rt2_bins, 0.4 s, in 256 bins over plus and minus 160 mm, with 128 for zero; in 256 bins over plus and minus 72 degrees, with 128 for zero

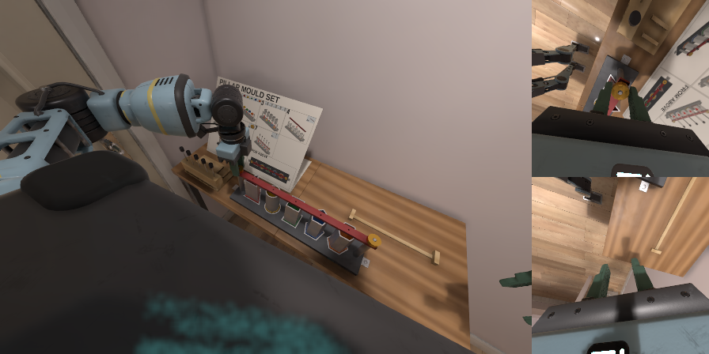R 338 -310 211, 0 0 -100, 91 41 0, 38. L 418 291 131, 0 0 -100, 99 17 0, 29. Base. Head 28 51. Camera 122 36 553, 56 30 -77, 47 -88 0

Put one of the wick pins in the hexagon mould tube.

0 128 128 128 128 128 128 166 128 128 128 128 128 128 153 128 128 128 128 128
